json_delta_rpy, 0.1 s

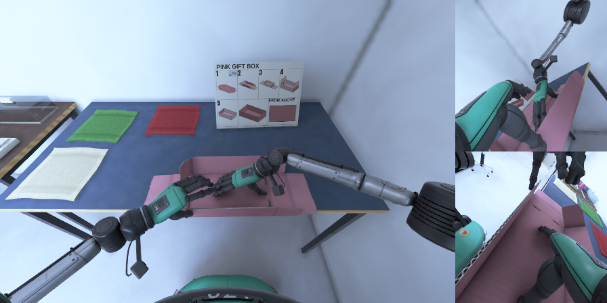R 416 -50 -5, -5 0 -100, 1 100 0, 96, tips 17 -37 105, 26 140 102, 2 151 105, -17 141 102, -31 125 84. L 338 80 101, 40 -57 -71, -41 58 -70, 96, tips 11 10 123, 21 -105 125, 4 -106 126, -13 -107 122, -28 -104 102. Base. Head 0 44. Camera 111 0 576, 67 0 -74, 0 -100 0

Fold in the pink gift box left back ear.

{"left": {"position": {"x": -6.2, "y": 5.8, "z": -3.8}, "rotation": {"roll": 0.1, "pitch": 0.0, "yaw": -1.4}, "thumb": {"thumb_x": 1.5, "thumb_y": 0.9, "thumb_z": -0.1}}}
